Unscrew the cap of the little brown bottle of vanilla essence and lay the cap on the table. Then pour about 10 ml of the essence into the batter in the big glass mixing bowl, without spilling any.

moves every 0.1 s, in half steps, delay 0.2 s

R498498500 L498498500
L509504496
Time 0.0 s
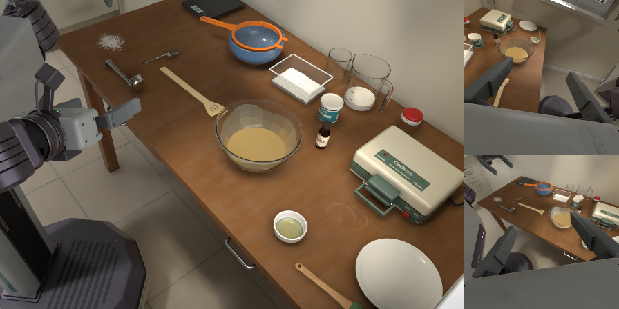C549 R455618377532540586594476476104e420634275 L445634493556540428422497438104e356648540

L526512491502496502495
R498500498 L550520486504494503500
L571530480505492505496
L586536477505490505500
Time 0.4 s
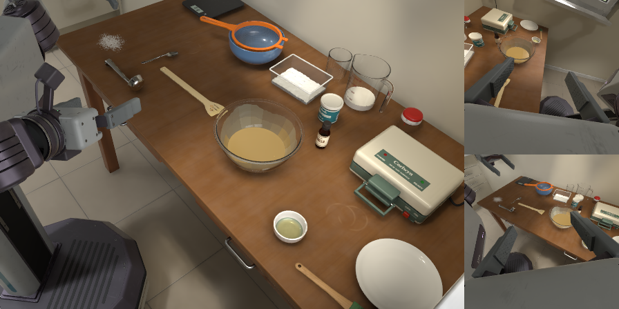C549 R455618378532540586594476476104e420634275 L450636492557541429423497436099e357647541

L593540476505488507497
L595540477507488507500e585476522
L595540477507488506496
L597540475507486506500
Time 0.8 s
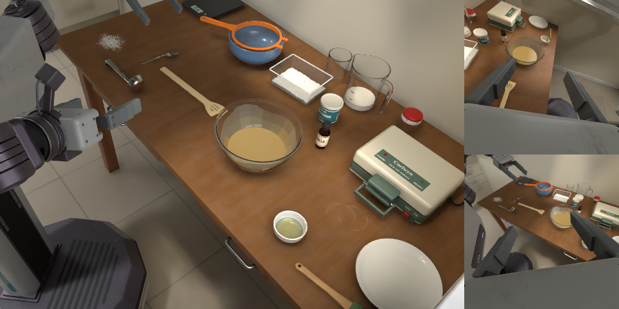C549 R456618377532540586594476476104e420634275 L469645487559547435428495431092e370642546

L597542475507486507497
L595540475507488506500
L595540475505488505496
L597540475505486507500
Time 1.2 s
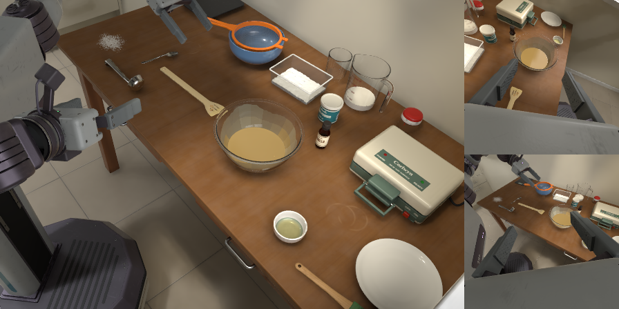C549 R456618377532540586594476476104e420634275 L491654482562553442434495425085e391637549

L597540477507486507497
L597540475507486506500
L597540475507488506496e603490464
L597540475507488506500
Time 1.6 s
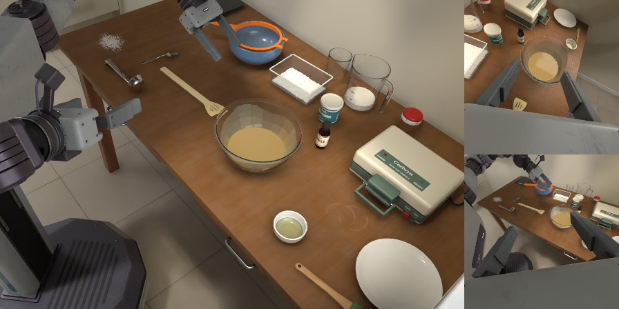C549 R456618377532540586594476476104e420634275 L512663476563559450441495419078e414633546

L597538477507486506497
L597542477507486507500
L595542477507488506496
L595544475507488506500
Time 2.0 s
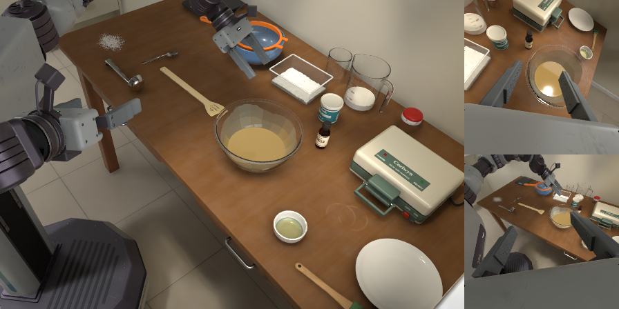C549 R456618377532540586594476476104e420634275 L533672471564565459449496414071e435632538

L593544476505486505497
L590548478507486506500
L588552479507488506500
L578552479505490505497
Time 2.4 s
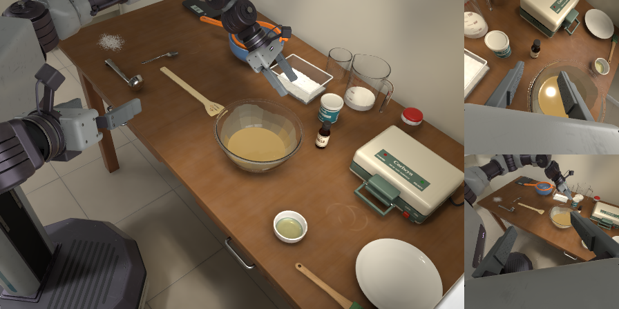C549 R456618377532540586594476476104e419634275 L554683465564570467456498410064e454633523

L563550482505490505500
L543538488504492503500
L524526495502494500500
L510514500502496500500
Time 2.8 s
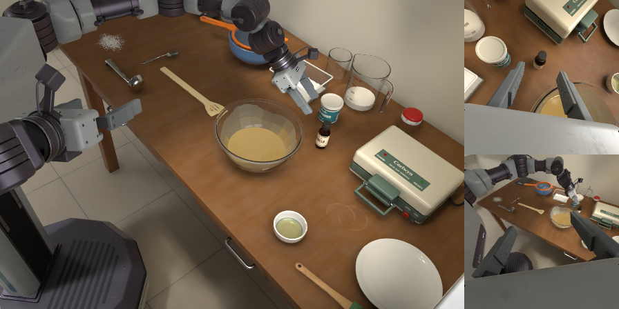C549 R456618377532540586594476476104e419634275 L570694461562574474463499407061e468636506

hold
hold
hold
hold
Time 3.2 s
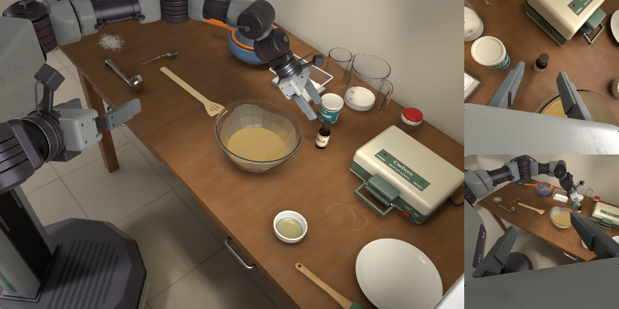C549 R455618377532540586594476476104e419634275 L573697461562574476465500406061e471637501

hold
L496496501
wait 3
L512512492
L526526485500500500497
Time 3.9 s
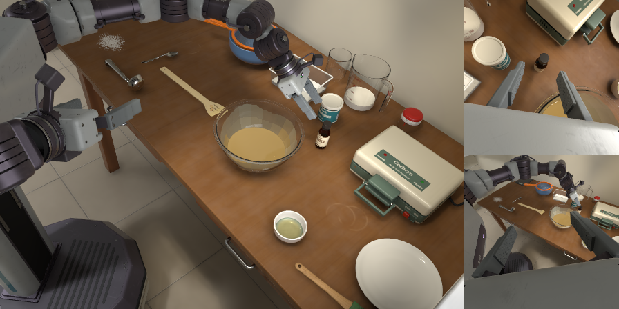C549 R455618377532540586594476476104e419634275 L572696461563574476465500406061e471637502

L533540478
L537542479
L532536484
L522528490500500498460
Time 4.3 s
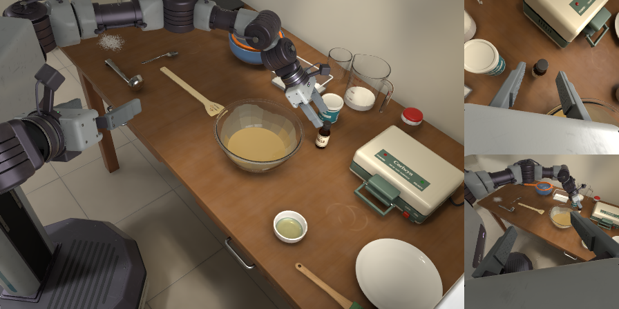C549 R456618377532540586594476476104e419634275 L579703457562575476464500407058e474640494

L513518495500500498460
L507510497500500500460
L502504498500498500460
L498500500500498498464
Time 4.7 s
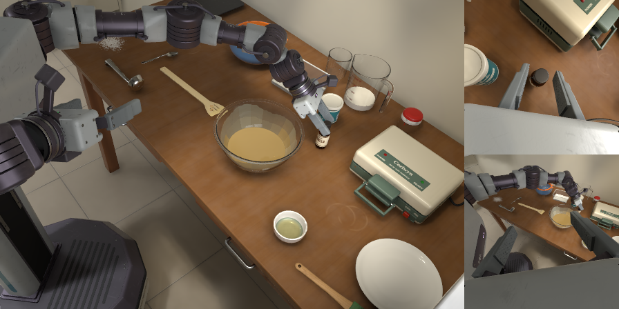C549 R455618377532540586594476476104e419634275 L584709455562574476464500407041e478644483

hold
hold
hold
hold
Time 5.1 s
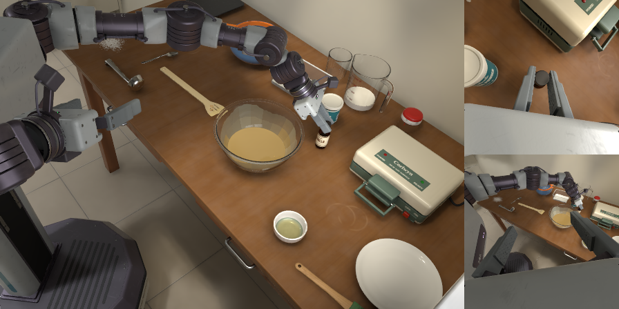C549 R455618377532540586594476476104e419634275 L585709455563574477465500406023e478644481

hold
hold
L493500503
hold
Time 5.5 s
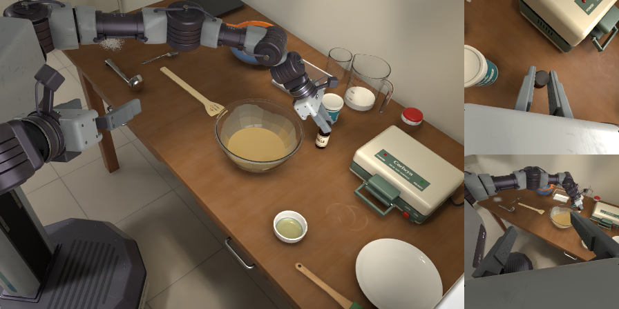C549 R455618377532540586594476476104e419634275 L585709455563574477465500406022e478644481

hold
hold
R505512503500502500500 L496480499500502502500
R515526505500504500496 L496458499500504500500
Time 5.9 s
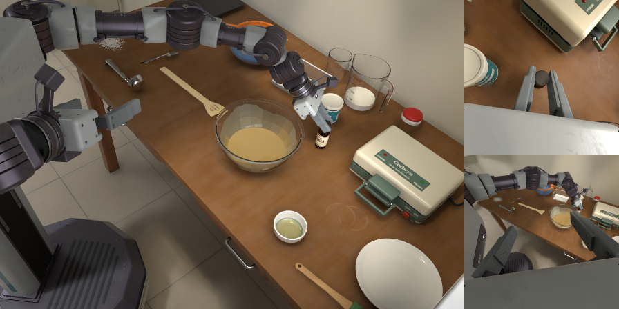C549 R455618377532540586594476476104e419634275 L584709455563574477465500406022e478644482

R527540508502506500500 L496428499498506498500
R533550509502508500494 L494410499498508498500
R539558510502510500500 L493398496496508497500
R545564509502512500497 L489394492497510495500
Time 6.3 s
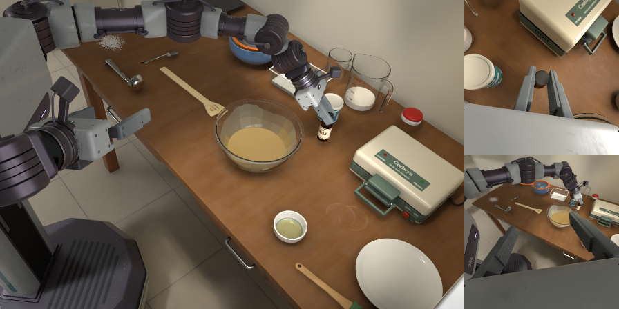C549 R460625378535539585593477473099e420638275 L584699455563573474462500408022e478640483

R547568510502512500500 L478398479499510496500
R547568510502512500497 L463410464498510498500
R547568510502512498500 L445432450496510497500
R547568510502514498497 L431456437496510497500
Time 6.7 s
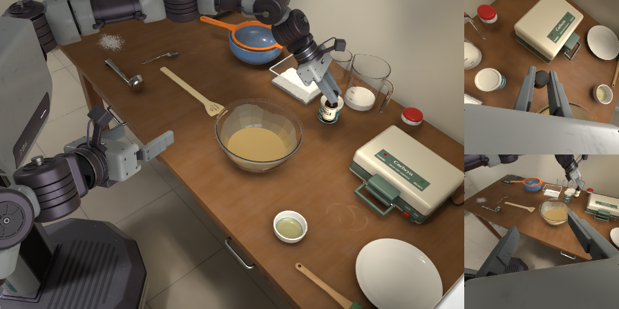C549 R471640380541538583591478465093e421647276 L581677451563571469456500410022e476628487

R547568510502514500500 L423476429497510495500e484498540
R547568510502512500497 L422490425496510497500e486502530
R547570510502512500500 L420498424496512497500
R549570508502512500497 L420500422498512498500
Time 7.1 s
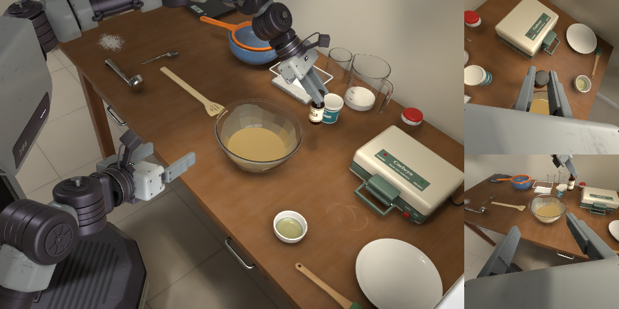C549 R481655382549536579587479456087e423659280 L567669438562569463450500414022e472624498

R549566508502512500500 L422498425498510498500
R547568510502512500497 L420498422496510497500
R549566512502514500500 L420500422496510497500
R551566512502514500497 L422504425496512497500
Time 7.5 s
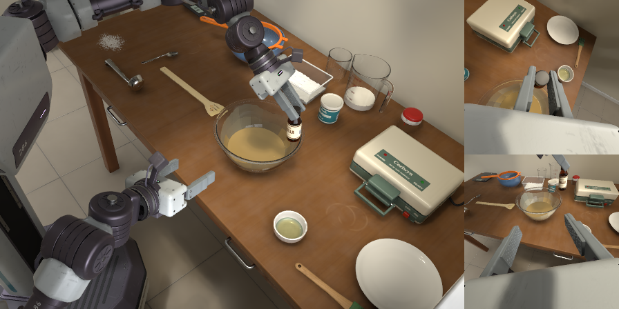C549 R492670384555536576584480449081e423672285 L550669421561567458443500418022e470625501

R551566512502512500500 L425520429496512497500
R550568514502512500497 L430538433498510498500
R550562516502512500500 L445562448498510498500
R550556516502512500500 L463578464497510495500e507554497
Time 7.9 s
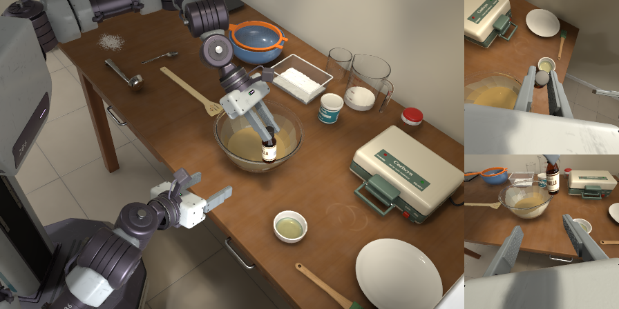C549 R503686387561535571579481441074e423685293 L533672405559564451437500423022e472627499

R543548517502510500500 L477580481497508495500e497560504
R535536517502508498497 L489570496498508498500
R525520515502506498500 L496548501498506500500
R516510511500506500500 L498530502
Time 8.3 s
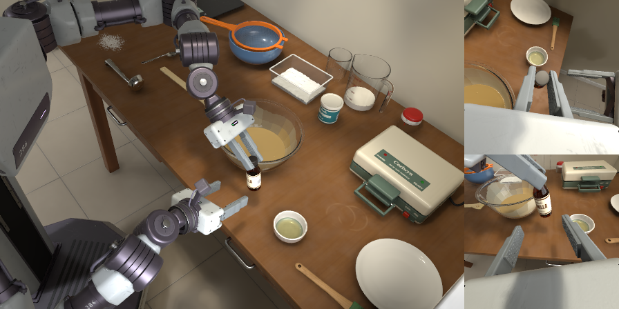C549 R513698390566535567574483435071e423694302 L527688398557562447432500427022e473638497

R507502506 L498512500
L498502500500500498500
hold
hold
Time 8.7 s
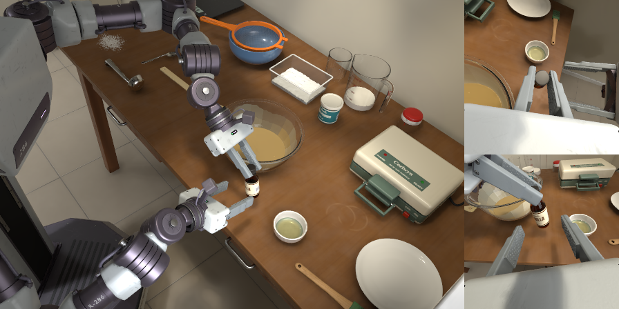C549 R517700392568534565572483433070e424697306 L527694398556562445431500428022e472644498

hold
hold
R498496502 L498498500
hold
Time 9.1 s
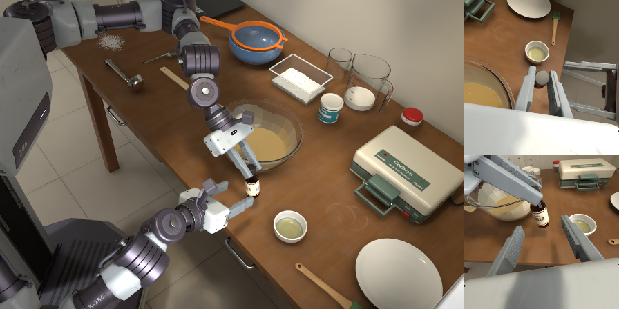C549 R517700392568534565572483433070e424697307 L527694398557562446430500428022e472644498

L498498500
hold
hold
R513506517500500500494
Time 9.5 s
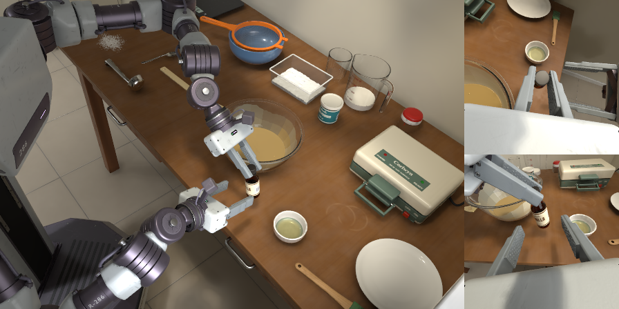C549 R517700392568534565572483433070e425697307 L527694398557562446430500428022e472644498

R530516533500500500486
R542522545 L500498500
R545524548
R539518539
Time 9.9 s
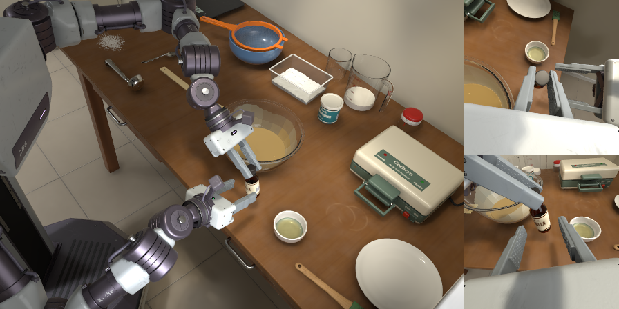C549 R521702397568534565572483433056e427698310 L527694398557562446431500428022e472644498

R525512528
R512504513500500498500
hold
hold
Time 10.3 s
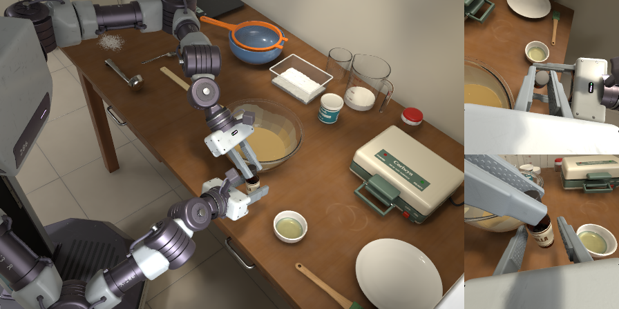C549 R529707404568534565572483433056e433700319 L527694398557562445430500428022e472644498

R496498499500500500460
R498498500500500500460
R498498500500500500460
R498498502500500500460
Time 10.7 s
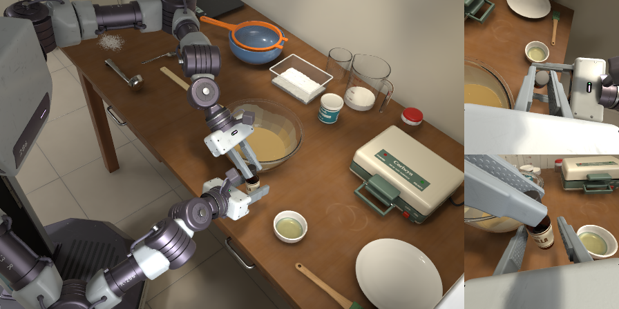C549 R529707404568534565572482433054e433700320 L527694398557562445430500428022e472644498

R498498502500500500460
R498498500500500500466
hold
hold
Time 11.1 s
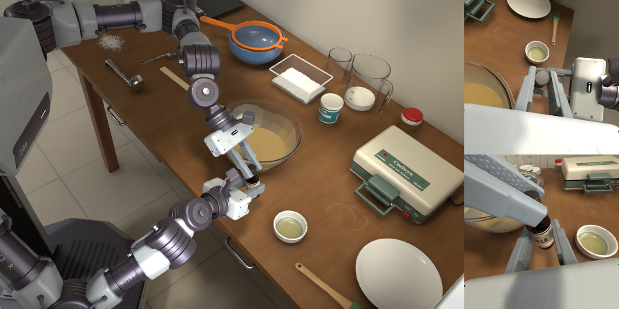C549 R529707404568534565572483433034e433700320 L527694398557562446431500428022e472644498

hold
hold
L498498500500500500510
hold
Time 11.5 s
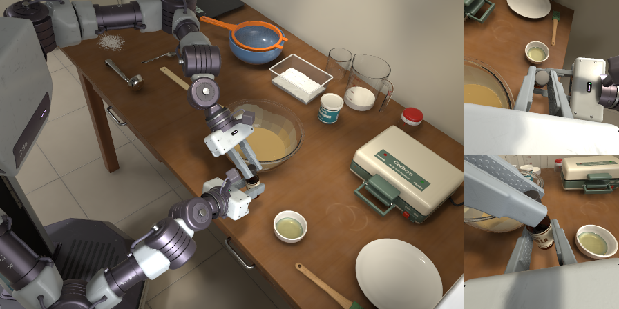C549 R529707404568534565572483433033e433700320 L527694398557562445430500428022e472644498

hold
hold
L496498501500500502508
L496500501507500507500
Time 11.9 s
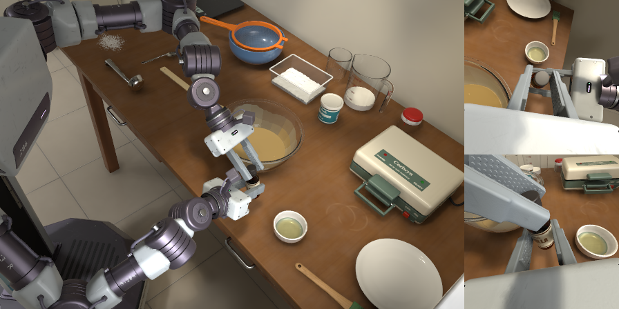C549 R529707404568534565572483433033e433700320 L527694398557562445430500428032e472644498

L496500501515500515500
L494502501522502521500
L493502503524500523500
L493500505523500525500
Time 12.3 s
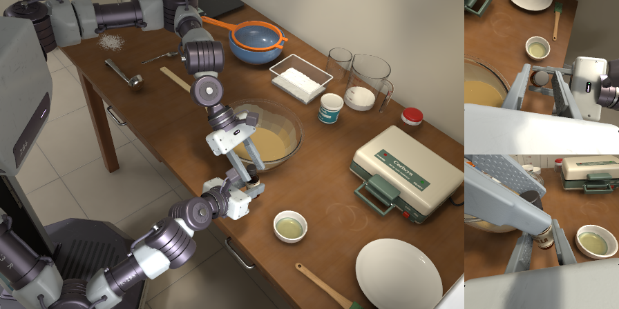C549 R529707404568534565572482433033e433700320 L526694398551570450430500428040e474641495

L493500507523500525500
L493500507524500523500
L491500504526500524500
L491498504526500524500e507450424
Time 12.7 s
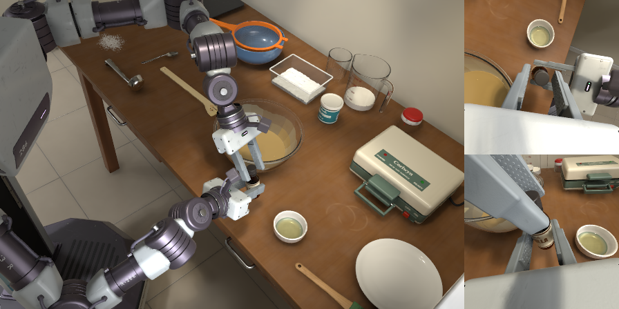C549 R529707404568534565572483433033e433700320 L526695399537586463430500429040e478631483

L491498506524500523500e504450419
L491496506524500523500e499454416
L491496506522502521500e495460413
L495494503516520510500e490460441
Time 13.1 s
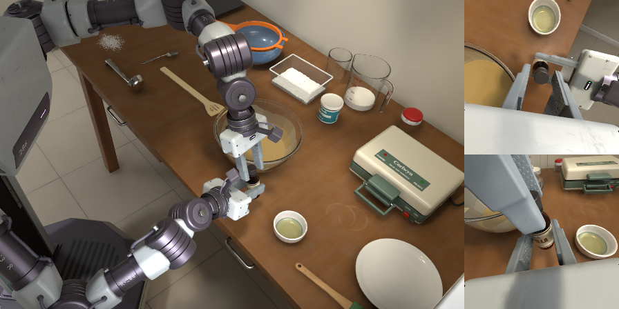C549 R529707404568534565572483433033e433700320 L524695401520596480430500429040e480621468

L497496504511544498500
L497498504508566491500
L497500504510578490500
L498498502510584490500
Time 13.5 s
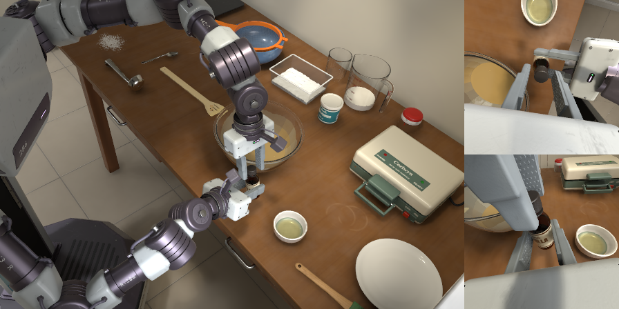C549 R529707404568534565572483433033e433700320 L523695401512599488415504447040e478612456

L496498499510586490500
L498498502511586488500
L498498502510584490500
L498498502508570491500
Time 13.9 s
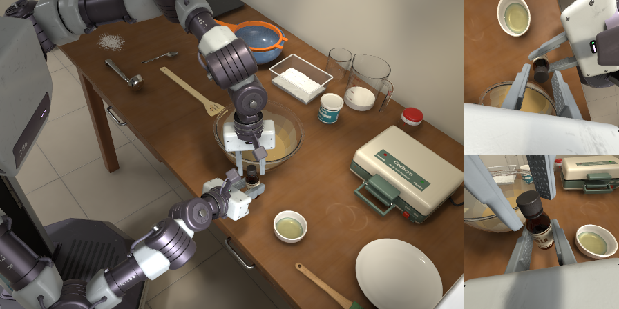C549 R529707404568534565572483433033e433700320 L524695401512599488401513508040e477609456

R498498502 L498498502506554493500
L498500502505530495500
L498498502502510498500
hold
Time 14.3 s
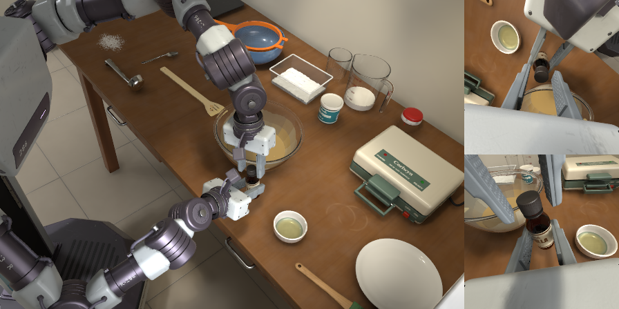C549 R529707404568534565572483433033e433700320 L524695401512598488417517553040e476605455

L498498502
hold
hold
hold
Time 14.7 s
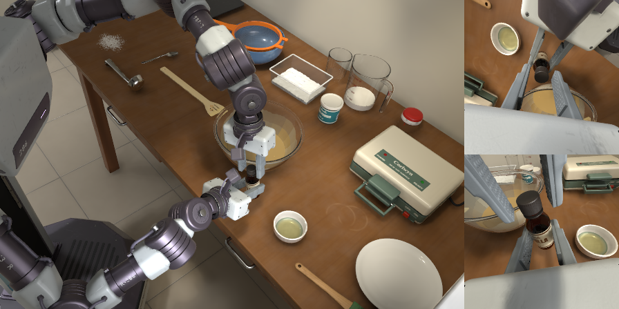C549 R529707404568534565572483433033e433700320 L524695401512599488418517555040e475605454

L496500501
hold
hold
L498498502
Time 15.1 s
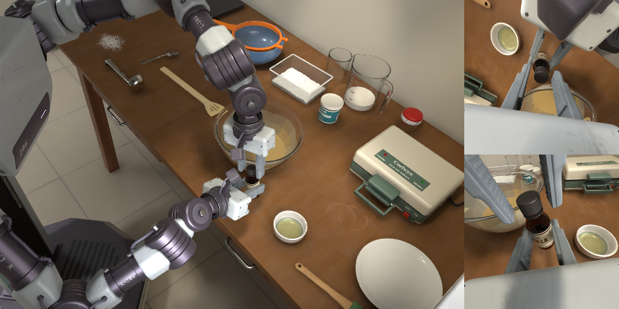C549 R529707404568534565572483433033e433700320 L523695401512599488418517555040e475605455

hold
L498500502500500500497
L496502499
L496504499498500500461
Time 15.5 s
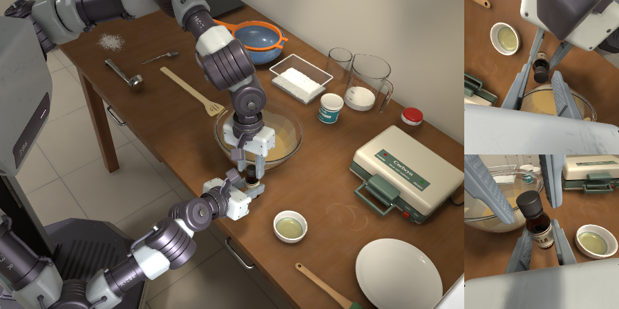C549 R529707404568534565572483433033e433700320 L523695401512599488418517555040e475605455

L496502499
L498500502500500500500
hold
L496498501
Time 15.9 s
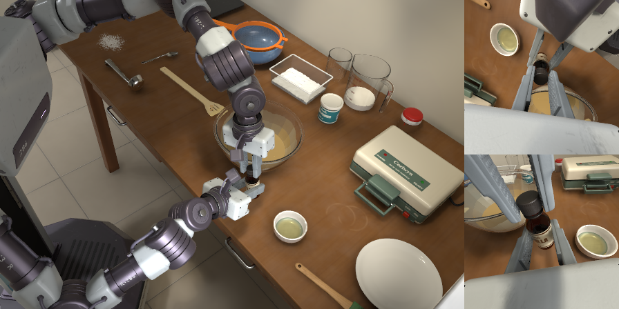C549 R529707404568534565572482433033e433700320 L523696401512598488418517555023e476606455

hold
hold
hold
L496498501498486502500
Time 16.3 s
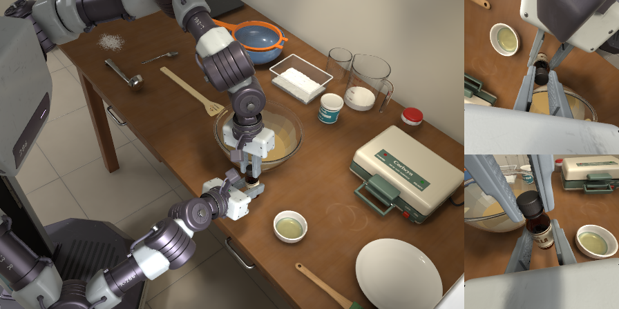C549 R529707404568534565572482433033e433700320 L523696401512598488418517555023e476606455

L496498501495462505500
L498496502492434509500
L498498502489412512500
L498498502487400514500
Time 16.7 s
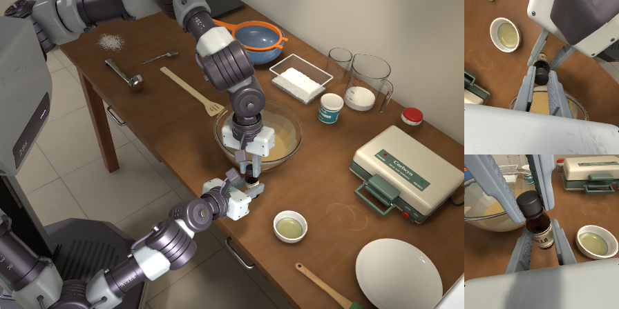C549 R529707404567534566574482435033e433699320 L523696401513598488410517539022e476606455

L495498503487396514500
L493498503487398514500
L493498503487400514500e505514495
L493498503489400516500e500502490
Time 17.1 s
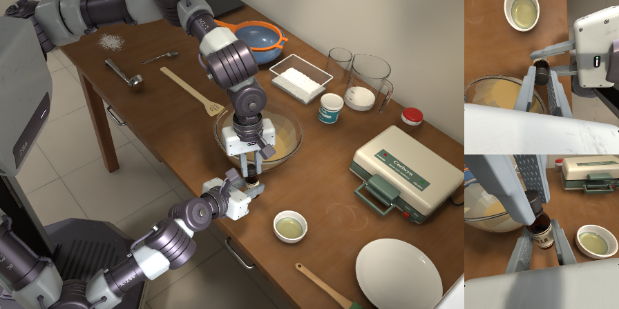C549 R529707404568534565573483433033e433700320 L524696401513598487406509467022e477611457

L494498501489400516500e500504490
L494498501487400516500e500500492
L492498500487398516500
L491496502487400516500e502504492
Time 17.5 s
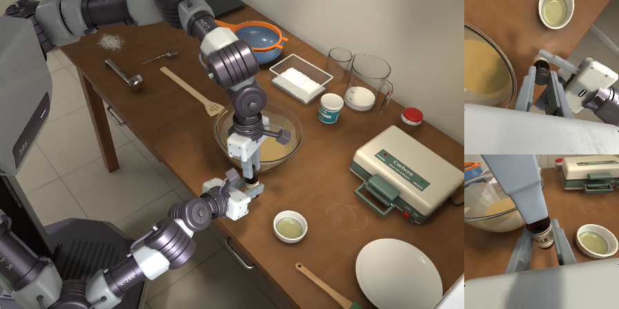C549 R529707404568534565573483433033e433700320 L524696401514598488454495411022e478613457

L492496500487402516500e500502492
L492496500487402516500e500500492
L492498498487400516500e500502492
L492496498485400515500e501502494
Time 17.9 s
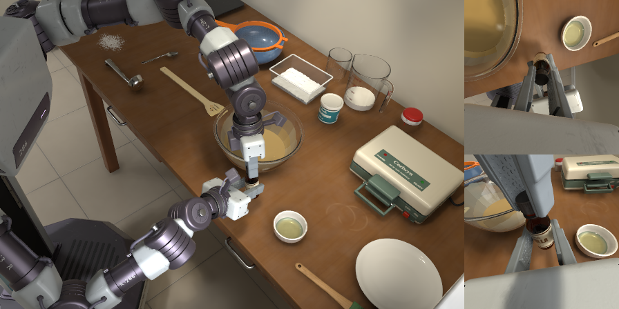C549 R529707404568534565573483433033e433699320 L524695401514598488528485405022e478613457

L492498498485402515500e501504496
L492496498485402515500e501504496
L492496498485402515500e499500496
L492496498485400515500e499500496
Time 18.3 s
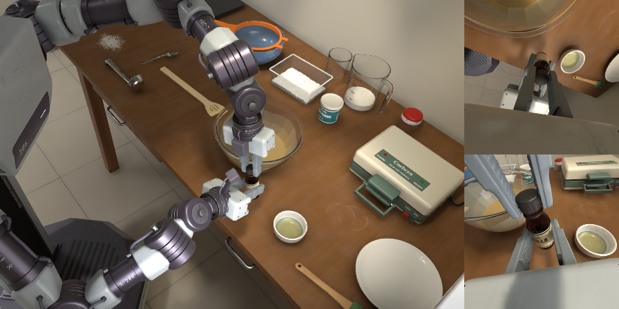C549 R529707404568535565572482433033e433699320 L524695401514598489586483452022e478612457

L493496496485400515500e501504496
L495496497485400513500e500502498
L494496499483400513500e502504498
L494496499483400513500e500502500
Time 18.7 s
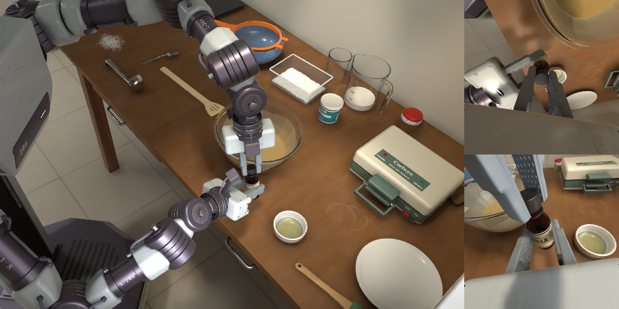C549 R529707404568535565572482433033e433699320 L523695401513599489596490526022e478612456

L494496499485400513500
L496496497485410511500e500502498
L496496497488426510500
L496494501493450507500
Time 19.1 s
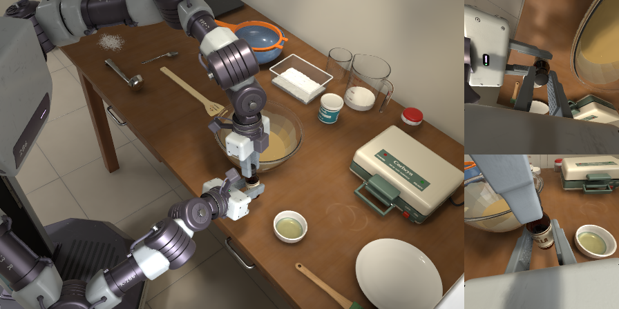C549 R529707404568534565572482433033e433700320 L523695401513599489553503585022e478613456

L496490501495478503500
L496490501498494500500
hold
hold
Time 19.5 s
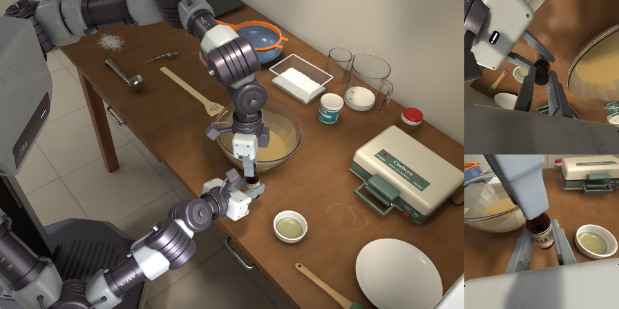C549 R529707404568534565572483433033e433700320 L523694401512598488525509596022e478613457

hold
L495478505
L487458516502502500500e489464506
L469456543502504502500e485452534
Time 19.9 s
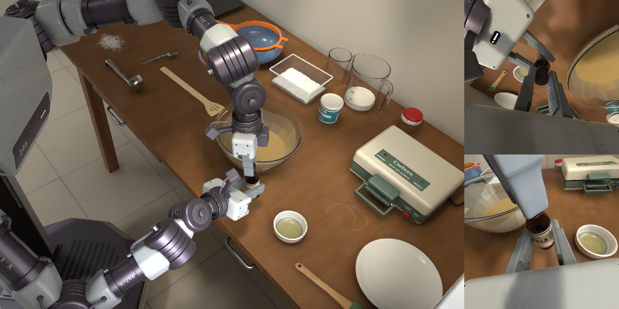C549 R529707404568534565572483433033e433700320 L523693401513598488525509597022e478612457

L451470568504506503500e484466566
L441490586504508503500e487486585
L440508592503510505500e482490588
L437518595505510505500e476488587
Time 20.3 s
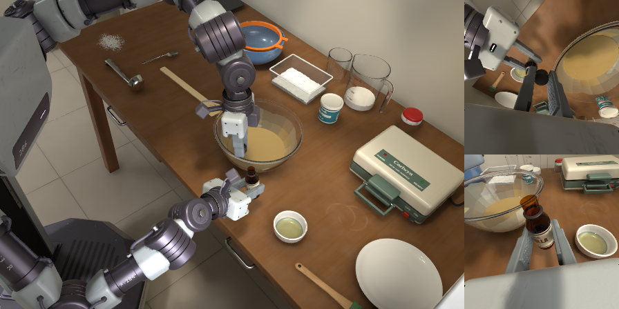C549 R529707404568534565572483433033e433700320 L516686411512599489528507596022e475604466

L436520593505508505500e475496583
L436520591505508505500e475506583
L436522593505508505500e471512582
L436524593505508505500
